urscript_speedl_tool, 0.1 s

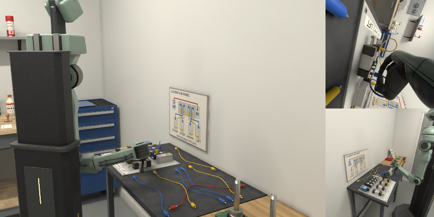R -83 579 1670, 53 37 76, -80 -6 59, 0, tips 22 43 128, 26 69 130, 8 54 76, -14 51 68. Base. Camera 651, 0 19 98, 100 0 0

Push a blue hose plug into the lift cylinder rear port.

speedl(in_tool([0.033, -0.005, 0.013, 0.00, 0.00, 0.00]), a=5)
rq_move(255)
set_thumb([0.000, 0.000, 0.000])
set_index([0.000, 0.000, 0.000])
set_middle([0.000, 0.000, 0.000])
set_ring([0.000, 0.000, 0.000])
set_base([0.000, 0.000, 0.00])
